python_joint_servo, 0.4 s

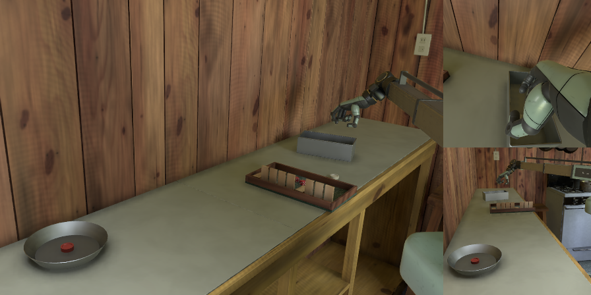R joints 7 94 231 231 43 -82 -40, 931 43 1048, -25 33 -91, 77 64 2, 23, tips 16 21 107, 16 73 107, 6 43 74, -10 40 66. Torso joints 659. Camera -621 685 1487, 94 -10 -32, -10 -99 3
arm.servo_j([0.121, 1.636, 0.231, 0.231, 0.746, -1.429, -0.704])
arm.gripper.move(0.023)
arm.move_thumb(0.016, 0.021, 0.107)
arm.move_index(0.016, 0.073, 0.107)
arm.move_middle(0.006, 0.043, 0.074)
arm.move_ring(-0.010, 0.040, 0.066)
torso.move(0.659)

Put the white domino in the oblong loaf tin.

finish()
